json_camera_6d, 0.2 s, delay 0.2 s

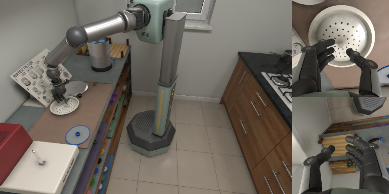R -123 -784 1653, -3 75 67, -17 65 -74, 25, tips 0 -23 145, 23 21 147, 0 21 146, -23 20 146. L -589 25 1179, -7 74 67, 90 34 -27, 28, tips 0 24 145, 23 -22 147, 0 -22 147, -23 -22 147. Base. Camera 1723, 3 -75 -66
{"right": {"position": [-0.123, -0.784, 1.653], "rotation": [0.985, 0.136, -0.103, -0.168, 0.652, -0.739], "gripper": 0.025, "thumb": [0.000, -0.023, 0.145], "index": [0.023, 0.021, 0.147], "middle": [0.000, 0.021, 0.146], "ring": [-0.023, 0.020, 0.146]}, "left": {"position": [-0.589, 0.025, 1.179], "rotation": [0.428, -0.585, 0.689, 0.901, 0.338, -0.273], "gripper": 0.028, "thumb": [0.000, 0.024, 0.145], "index": [0.023, -0.022, 0.147], "middle": [0.000, -0.022, 0.147], "ring": [-0.023, -0.022, 0.147]}, "base": [0.000, 0.000, 0.000]}

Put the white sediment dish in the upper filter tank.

{"right": {"position": [-0.124, -0.784, 1.654], "rotation": [0.985, 0.136, -0.103, -0.168, 0.651, -0.740], "gripper": 0.025, "thumb": [0.000, -0.022, 0.145], "index": [0.023, 0.021, 0.147], "middle": [0.000, 0.021, 0.146], "ring": [-0.023, 0.021, 0.146]}, "left": {"position": [-0.591, 0.052, 1.201], "rotation": [0.428, -0.583, 0.691, 0.901, 0.340, -0.270], "gripper": 0.029, "thumb": [0.000, 0.024, 0.145], "index": [0.023, -0.022, 0.147], "middle": [0.000, -0.022, 0.147], "ring": [-0.023, -0.022, 0.147]}, "base": [0.000, 0.000, 0.000]}
